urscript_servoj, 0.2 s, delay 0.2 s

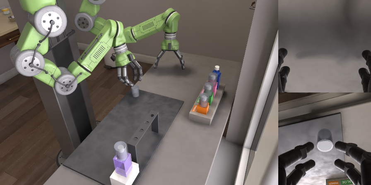R joints -55 -41 65 102 84 164 79, 312 -15 839, 33 -11 -94, 34 94 1, 36, tips 18 -26 146, 18 26 146, -18 26 147, -18 -26 146. L joints 12 -32 78 68 128 151 -61, 429 228 801, 3 -17 -99, 99 16 0, 126, tips 18 74 147, 18 -74 147, -18 -74 147, -18 74 147. Torso joints 605. Base. Camera 687 -863 1453, -31 74 -59, 94 34 -6
servoj([-0.9554, -0.7190, 1.1291, 1.7884, 1.4629, 2.8573, 1.3705]) # right
rq_move(182) # right
set_thumb([0.018, -0.026, 0.146]) # right
set_index([0.018, 0.026, 0.146]) # right
set_middle([-0.018, 0.026, 0.147]) # right
set_ring([-0.018, -0.026, 0.146]) # right
servoj([0.2093, -0.5663, 1.3670, 1.1879, 2.2385, 2.6339, -1.0606]) # left
rq_move(0) # left
set_thumb([0.018, 0.074, 0.147]) # left
set_index([0.018, -0.074, 0.147]) # left
set_middle([-0.018, -0.074, 0.147]) # left
set_ring([-0.018, 0.074, 0.147]) # left
set_torso([0.605])
set_base([0.000, 0.000, 0.0000])

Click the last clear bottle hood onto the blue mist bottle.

servoj([-0.9557, -0.7228, 1.1265, 1.7867, 1.4632, 2.8606, 1.3728]) # right
rq_move(183) # right
servoj([0.2089, -0.5670, 1.3668, 1.1891, 2.2384, 2.6334, -1.0600]) # left
set_base([0.000, 0.000, -0.0001])
